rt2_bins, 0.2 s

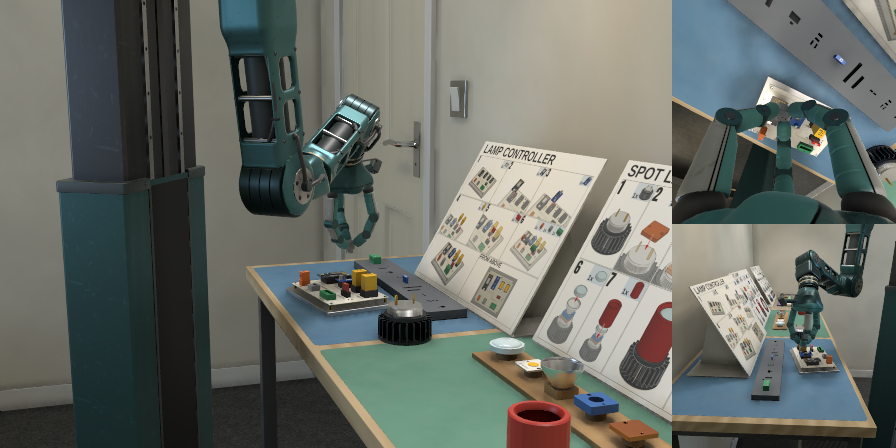R 100 360 99, 2 11 -99, 62 -78 -7, 15, tips 0 -15 151, 13 7 152, -14 8 152. Base. Camera 508 -1041 378, -29 94 -17, 96 29 -1

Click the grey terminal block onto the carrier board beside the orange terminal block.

0 112 95 128 116 130 134 255 128 128 128 128 128 128 128 128 128 128 128 128
